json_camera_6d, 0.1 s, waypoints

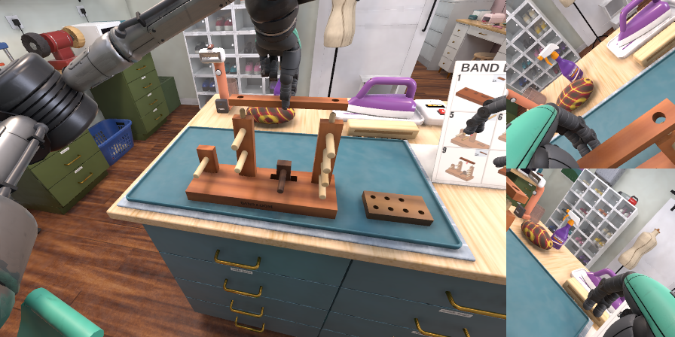R 393 -42 368, -2 45 89, -19 -88 43, 50, tips 15 14 125, 24 79 125, 6 79 125, -10 40 66, -21 39 59. L 66 -139 434, 6 78 62, -22 62 -75, 22, tips 15 -28 124, 23 -65 126, 6 -65 125, -10 -42 56, -22 -42 51. Base. Head 25 33. Camera 418, -5 -77 -63
{"right": {"position": [0.393, -0.042, 0.368], "rotation": [-0.981, 0.164, -0.108, -0.195, -0.879, 0.434], "gripper": 0.050, "thumb": [0.015, 0.014, 0.125], "index": [0.024, 0.079, 0.125], "middle": [0.006, 0.079, 0.125], "ring": [-0.010, 0.040, 0.066], "little": [-0.021, 0.039, 0.059]}, "left": {"position": [0.066, -0.139, 0.434], "rotation": [0.974, 0.091, -0.207, -0.219, 0.620, -0.754], "gripper": 0.022, "thumb": [0.015, -0.028, 0.124], "index": [0.023, -0.065, 0.126], "middle": [0.006, -0.065, 0.125], "ring": [-0.010, -0.042, 0.056], "little": [-0.022, -0.042, 0.051]}, "base": [0.000, 0.000, 0.000], "head": [0.430, 0.569]}

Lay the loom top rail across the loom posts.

{"right": {"position": [0.392, -0.043, 0.367], "rotation": [-0.981, 0.164, -0.108, -0.195, -0.879, 0.434], "gripper": 0.050, "thumb": [0.015, 0.014, 0.125], "index": [0.024, 0.079, 0.125], "middle": [0.006, 0.080, 0.125], "ring": [-0.010, 0.040, 0.066], "little": [-0.021, 0.040, 0.059]}, "left": {"position": [0.066, -0.138, 0.440], "rotation": [0.972, 0.096, -0.213, -0.225, 0.633, -0.741], "gripper": 0.008, "thumb": [0.016, -0.054, 0.115], "index": [0.021, -0.051, 0.121], "middle": [0.005, -0.052, 0.120], "ring": [-0.010, -0.043, 0.056], "little": [-0.021, -0.040, 0.052]}, "base": [0.000, 0.000, 0.000], "head": [0.429, 0.569]}
